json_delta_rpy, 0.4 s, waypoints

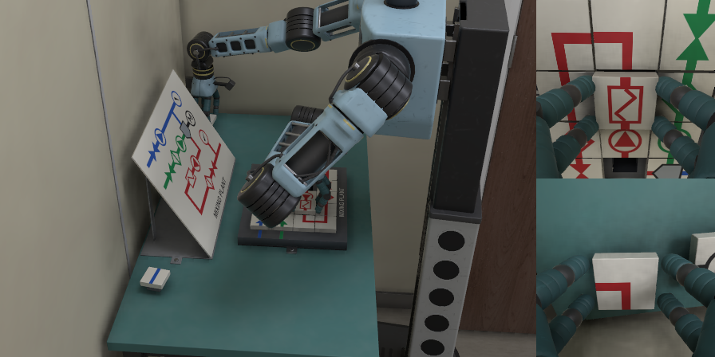R 589 -363 815, 0 0 -100, 2 100 0, 54, tips 18 -35 131, 19 35 131, -19 35 131, -19 -35 131. L 228 23 832, 0 0 -100, 99 13 0, 43, tips 19 29 130, 19 -30 131, -19 -30 131, -19 29 131. Base. Camera 20 1350 1808, 18 -81 -56, -98 -21 -1

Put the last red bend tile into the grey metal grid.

{"right": {"position": {"x": -0.4, "y": 2.0, "z": 10.0}, "grip": 0.39, "thumb": {"thumb_x": 0.0, "thumb_y": 5.0, "thumb_z": -1.0}, "index": {"index_x": 0.0, "index_y": -5.0, "index_z": 0.0}, "middle": {"middle_x": 0.0, "middle_y": -5.0, "middle_z": -1.0}, "ring": {"ring_x": 0.0, "ring_y": 5.0, "ring_z": 0.0}}, "left": {"rotation": {"roll": 0.1, "pitch": 0.0, "yaw": 0.1}, "grip": 0.40, "thumb": {"thumb_x": 0.0, "thumb_y": 2.2, "thumb_z": 0.1}, "index": {"index_x": 0.0, "index_y": -2.2, "index_z": 0.0}, "middle": {"middle_x": 0.0, "middle_y": -2.2, "middle_z": 0.0}, "ring": {"ring_x": 0.0, "ring_y": 2.1, "ring_z": 0.0}}, "base": {"forward": -0.1, "left": 0.0, "turn_left": 0.0}}
